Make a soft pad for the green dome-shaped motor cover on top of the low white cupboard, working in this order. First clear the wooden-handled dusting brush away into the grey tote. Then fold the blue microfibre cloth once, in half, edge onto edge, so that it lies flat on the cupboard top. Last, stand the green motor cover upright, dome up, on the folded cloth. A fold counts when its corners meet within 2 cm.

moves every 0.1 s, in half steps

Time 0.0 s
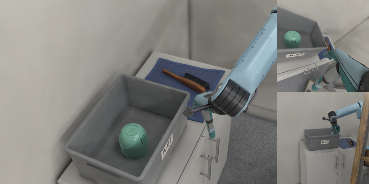C544 R534716428500600500471500596096t515488623i521606624m504606625r487607622l472604602e612637464

R503498499
hold
Ri501500500r500489501l500498501
Ri502500500m501500500r500458494l502476507
Rm502500500r502437467l506446496
Rm502500500r503451448l507440467
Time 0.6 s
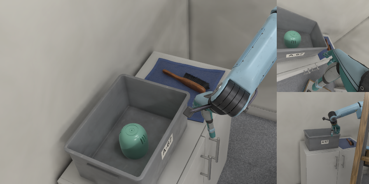C544 R534716428500600500471500596096t515488623i523605624m505606625r488560612l474574609e612637464

Ri501500500l505464455
Rl501491466
Rl500501485
Ri500498501r500501495
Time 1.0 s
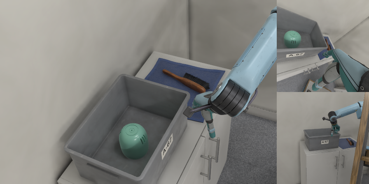C544 R534716428500600500471500596096t515488623i524605624m506606625r490539570l479538562e612637464

R501498510499502502500t500504501i500493501m500496500
R498498527499506502500t500507501i500490501m500493500
R495498555500514504500t500509501i500490500m500490500
R493498582499520506500t500510501i500490500m500490500
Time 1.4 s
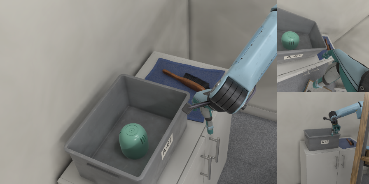C544 R534716432499600499474500597087t515495624i524594626m506599625r490540566l479539560e613637466

R489500608498528508500t500510500i500490500m500490500
R488500626497532510500t500511500i500496500m500490500
R487502634497534510500t500504500i500496500m500495500
R487504639496534511500t500504500i500498500m500495500
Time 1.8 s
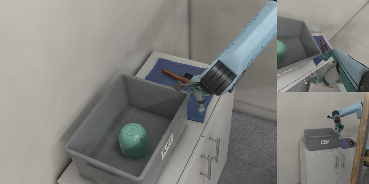C544 R531717452494600498491501600065t515507625i524586626m506587625r490540566l479539560e616635473

R488506642497534512500t500503500m500499500l500501499
R486506641497534512500t500512499i500495499m500494499r500501498l501501498
R487508639498536511500t500501500i500499500m500499500r500501500l501500500
R487512639497536510500i500501500r500500501
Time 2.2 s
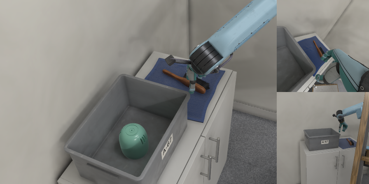C544 R528718475487599498511503599053t515514624i523582625m506583625r490541565l479539559e618635482

R488520637497536510500l500500501
R488530637497536512500
R487544632497536512500
R487556627497538512500
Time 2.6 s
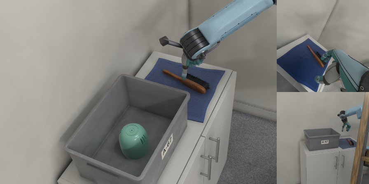C544 R526723498481598499531507595060t515509625i524584625m506584625r490540566l479539560e617639491

R488568618497538512500
R491580613497538512500e470548543
R491588604497536512500
R492596600497536510500
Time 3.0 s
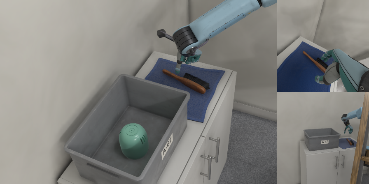C544 R524736518474597502551511585060t515509625i524584625m506584625r490540566l479539560e613647499

R491596593497534510500
R492590584497530510500
R494574569499526509500
R497556552499520506500
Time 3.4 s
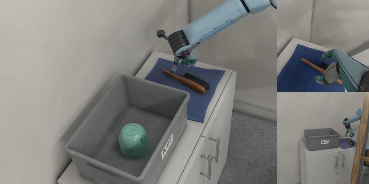C544 R522751533470595506565516575060t515509625i524584625m506584625r490540566l479539560e607658506

R499534532500512504500
hold
hold
hold
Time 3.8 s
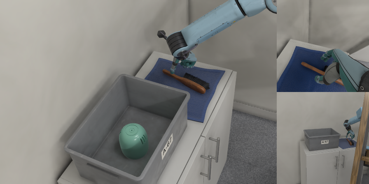C544 R522756537469595507568517571060t515509625i524584625m506584625r490540566l479539560e606661508

R501498498
hold
hold
R502494497
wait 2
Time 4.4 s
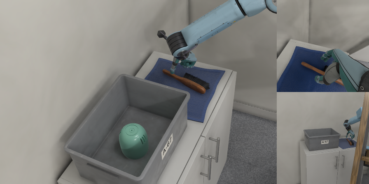C544 R522756537469595507568517571060t515509625i524584625m506584625r490540566l479539560e606661508

hold
R501500498t500501500
R499510497t500504500i500496500m500496500
R497524493t500505500i500495500m500495500
R495542492t500505500i500495500m500495500
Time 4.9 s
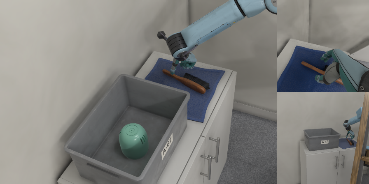C544 R521757537469595507568517571053t515512625i524581625m506581625r490540566l479539560e605662508

R495554492500498500500t500504500i500495500m500495500
R496554495t500504500i500495500m500495500
R499544497t500504500i500495500m500495500
R501526498t500504500i500495500m500495500
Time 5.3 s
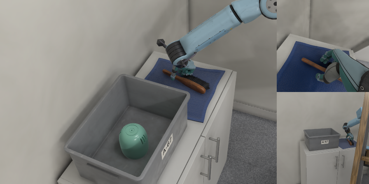C544 R520766536469595507568517572042t515517625i523574625m506575625r490540566l479539560e602667509

Rt500504500i500495500m500495500
Rt500505500i500495500m500495500
Rt500505500i500495500m500495500
Rt500505500i500495500m500495500
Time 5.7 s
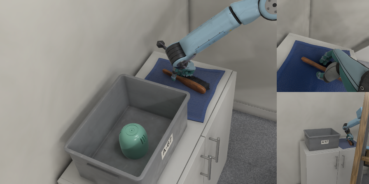C544 R520767536470595507568517572030t516523625i523568625m506568625r490540566l479539560e602668509

Rt499505500i500495500m500495500
Rt499505500i500495500m500495500
Rt500505500i500495500m500495500
Rt500505500i500495500m500495500
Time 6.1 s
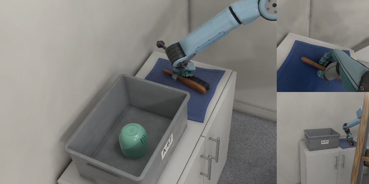C544 R520767536470595507568517572018t515529625i524562626m506562625r490540566l479539560e602668509

Rt500506500i500495500m500495500
Rt500506500i500495500m500495500
Rt500502499i500499499m500499499
Rt501514495i499493497m500493496r500501499l500500499
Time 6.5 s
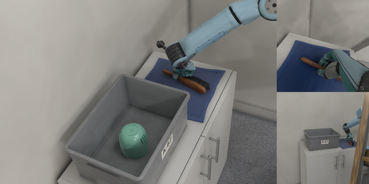C544 R520767536470595507568517572012t515532625i524558626m506559626r490540566l479539560e602668509

Rt503527489i497488495m499488493r500500497l500500497
R501504498t504535483i497483493m499484491
Rt504534484m499484492r500500497l501500497
R501496498r500500497
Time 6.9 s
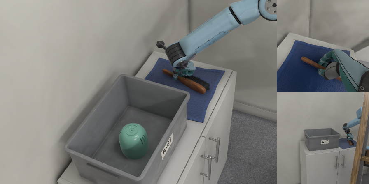C544 R520767536470595507568517572008t515534624i524557625m505558625r490540563l479539557e602668509

R501484498r500500497l501501498
R496462491r500500497l500500498
R491436480501496503500t503528488i496488495m501488494l500500498
R481416465501492503500t503525490i496489496m501489495r500501497l500500498
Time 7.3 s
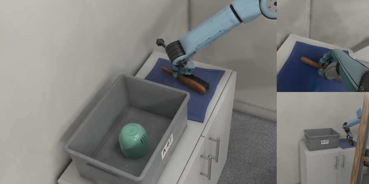C544 R519763535469595507567517572008t515534624i525557625m504558625r490540559l479540554e603665508

R471406450500488500500l500501498
R464400439500486500500t504527488i497486494m500487493
R460400434500486500500t504530487i497484493m500485492r499501499l500501499
R458398433500486500500t504532485i497482492m500483491r499502499l500501499e496472451
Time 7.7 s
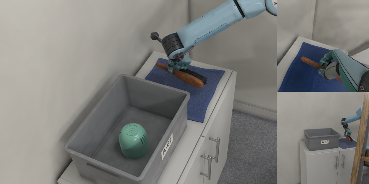C544 R514747526468595504562517577008t515535624i523558625m505558626r490541557l478541552e604660503

R459398431500486500500e493478454
R460404434500486500500e492482455
R466412440500486500500r500501500
R472430453500488500500
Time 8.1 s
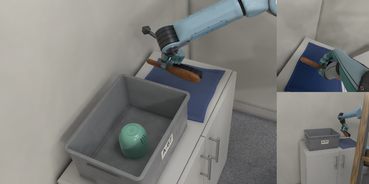C544 R507731515468595502555517581008t515535624i524557625m507558626r490542556l478542551e603656495

R480446463
R488464477500496500500
hold
R499490495500498500500
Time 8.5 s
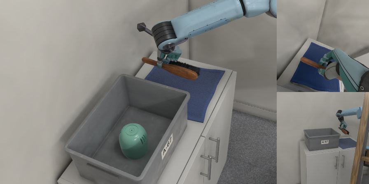C544 R504724510468595501552517583008t515535624i524557625m507558626r490543556l478542551e602656492

hold
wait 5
R504496500
hold
hold
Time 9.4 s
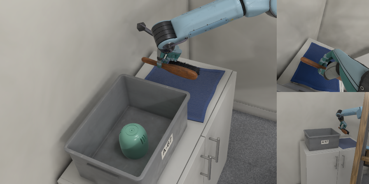C544 R504724511468595500552517584008t515535624i524557625m507558626r490543556l478542551e602656492

hold
R496488488t505532485m498482490
R488476474500498500500
R472458453
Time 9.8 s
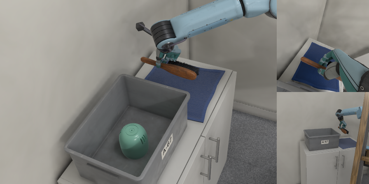C544 R502722508468595500551517584008t515535624i524557625m507558626r490543556l478542551e601656491

R460444434500496500500
R447440413500494500500
R438446400500494500500
R436462397500494500500
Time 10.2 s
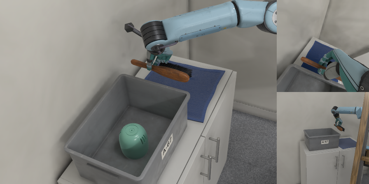C544 R493713494468595499549517585008t515534624i524557625m507558626r490543556l478542551e594661481

R437480402500494500500
R446498414
R459518431500496500500
R471534448502496501500
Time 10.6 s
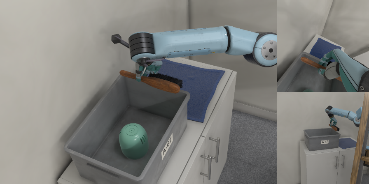C544 R484714481468595498547517587008t515534624i524557625m507558626r490543556l478542551e583678464

R476544458e476584439
R480546467502496501500e483570455
R488552477e497520493
R494552490500498500500e508482526
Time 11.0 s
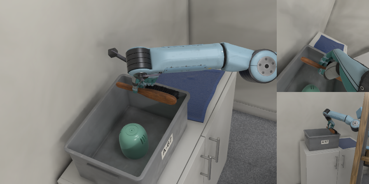C544 R480722475468595498544517588008t515534624i524557625m507558626r490543556l478542551e580689456

R502552497500498500500e510466541
R504554498e507478535
R502566497498496499500e503490530
R499590495
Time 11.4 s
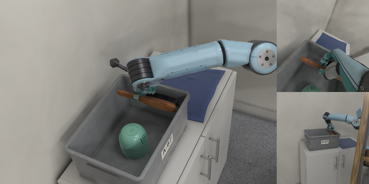C544 R480733475468595497543517589008t515535624i524557625m507558626r490543556l478542551e581685462

R499616495500496500500t504529487i497484493m498483490
R498632492500494500500t504522491i497488495m499486492r500501499
R500628493t504526490i497486494m501485492
R502614497t503530487i496484493m502486492
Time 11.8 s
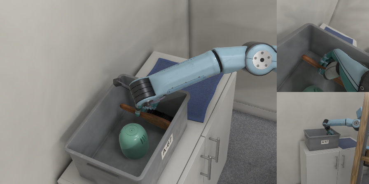C544 R479754474468595497541517590008t517534624i524557625m507557624r490543556l478542551e580689466

R504590498t502533484i496482492m499485491
R503566499
R503544499t501527489i498486494m498488494
Rt500524491i498488495m496490495
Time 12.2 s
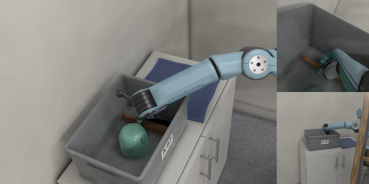C544 R479766474468595496541517590008t517533624i523557625m507556624r490543556l478542551e579695467

R503508499i498488495
Rt502527489
Rt503531487i498487495m500490496
Rt503534484i498486494m500488495
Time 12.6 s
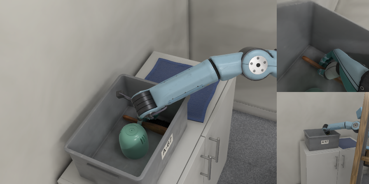C544 R479766474468595497541517590008t516532625i523556625m506555623r490543556l478542551e579695467

Rt502529488i498488495m500490496
Rt501512496i499495498m500496498
Rt500499500i500501500m499500500
Rm499501500
